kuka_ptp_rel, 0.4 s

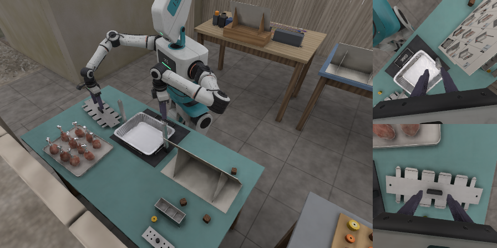R joints 101 38 -124 74 -73 67 21, 554 -298 81, 0 0 -100, 16 -99 0, 80. L joints 110 65 -83 123 -68 106 44, 340 270 299, 0 0 -100, 30 95 0, 38. Torso joints 388. Base. Camera 740 1065 1091, -40 -59 -70, -82 57 -1

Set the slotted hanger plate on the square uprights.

R: PTP_REL {A1 -1.20, A2 -0.12, A3 0.23, A4 -0.76, A5 0.11, A6 -0.68, A7 -0.95}
L: PTP_REL {A1 -0.01, A2 -0.08, A3 -0.01, A4 -0.06, A5 -0.01, A6 0.01, A7 0.02}
